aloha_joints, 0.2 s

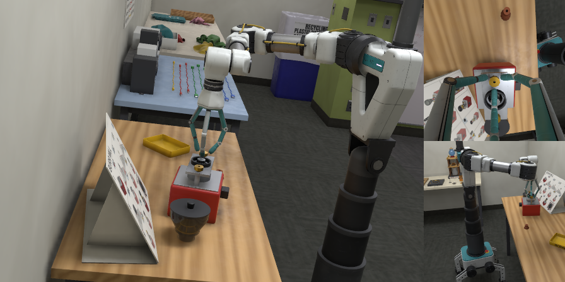R joints 83 45 -91 121 82 -87 -53, 501 -132 179, 0 0 -100, -63 78 0, 36, tips 0 -24 199, 21 12 199, -21 12 200. Torso joints 405. Base. Camera 923 1397 772, -26 -91 -33, -96 23 14
[1.449, 0.777, -1.591, 2.104, 1.426, -1.525, -0.917, 0.20, 0.000, -0.024, 0.199, 0.021, 0.012, 0.199, -0.021, 0.012, 0.200, 0.405, 0.000, 0.000, 0.000]

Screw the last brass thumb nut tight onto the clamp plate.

[1.475, 0.776, -1.621, 2.103, 1.436, -1.505, -1.640, 0.20, 0.000, -0.024, 0.199, 0.021, 0.011, 0.199, -0.021, 0.012, 0.200, 0.405, 0.000, 0.000, 0.000]
